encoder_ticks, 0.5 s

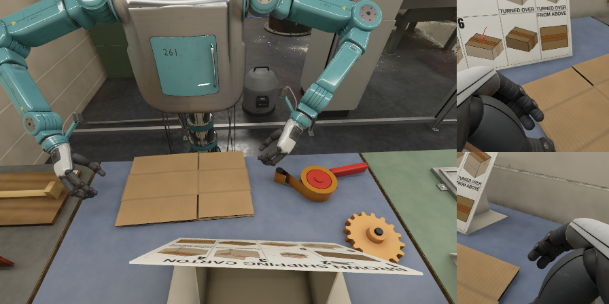R joints 51 74 -87 107 23 -1 84, 433 -261 95, 7 58 -81, 98 11 17, 67, tips 15 6 125, 21 88 126, 4 88 125. L joints 26 80 -60 120 82 -18 36, 346 233 105, -19 -64 -74, -98 12 15, 22, tips 15 -28 125, 21 -66 125, 4 -65 125. Torso joints 381. Base. Camera 839 125 616, -70 0 -71, 2 100 -2
2632,2894,1055,3264,2312,2042,3007,67,15,6,125,21,88,126,4,88,125,2339,2953,1370,3409,2980,1838,2462,22,15,-28,125,21,-66,125,4,-65,125,381,0,0,2048

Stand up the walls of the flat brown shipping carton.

2356,2813,1410,3255,2689,1864,2564,67,15,6,125,21,88,126,4,88,125,2338,2952,1369,3408,2980,1839,2461,22,15,-28,125,21,-65,125,4,-65,125,382,0,0,2048
